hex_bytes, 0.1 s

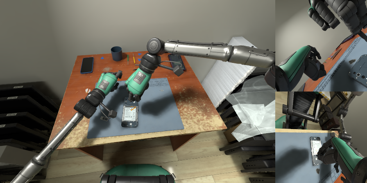R 4 416 280, -3 99 12, -64 7 -77, 0, tips 13 38 124, 21 48 122, 4 54 123, -9 33 67, -19 34 62. L -94 434 401, 26 63 73, -38 76 -52, 10, tips 17 -29 107, 18 -65 108, 6 -43 74, -10 -40 66, -21 -40 60. Base. Head 0 44. Camera 1258, 0 80 60, 100 0 0

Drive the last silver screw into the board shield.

7FB8017F6802816896FEC800800800800800800800800800800800800800800800800800800800800800E47800800800800800800800800800800800800800800800800800800800800
